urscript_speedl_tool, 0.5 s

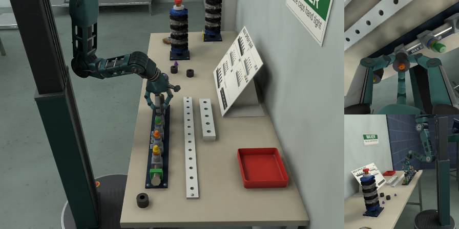R -81 787 1154, 0 100 0, -87 0 -49, 33, tips 0 -25 152, 21 12 151, -22 13 152. Base. Camera 895, -2 58 81, 100 3 0

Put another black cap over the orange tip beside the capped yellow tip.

speedl(in_tool([-0.001, -0.001, 0.002, 0.00, 0.00, -0.07]), a=5)
rq_move(190)
set_thumb([0.000, -0.026, 0.008])
set_index([0.027, 0.016, 0.010])
set_middle([-0.028, 0.021, 0.013])
set_base([0.000, 0.000, 0.000])
